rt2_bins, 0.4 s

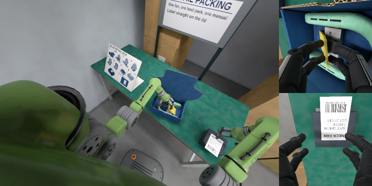R 436 -377 139, 0 0 -100, 26 97 0, 79, tips 18 -48 147, 18 48 147, -18 47 147, -18 -48 147. L 556 -13 59, 1 -62 -79, -1 79 -62, 3, tips 19 8 147, 18 -11 147, -18 -7 146, -18 13 146. Base. Camera 99 31 791, 52 26 -81, 44 -90 0

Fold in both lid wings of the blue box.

0 128 128 128 128 128 128 94 128 128 128 128 128 128 128 128 128 128 128 128 128 131 126 150 128 128 203 128 139 128 128 119 128 128 117 129 128 138 129 128 128 128
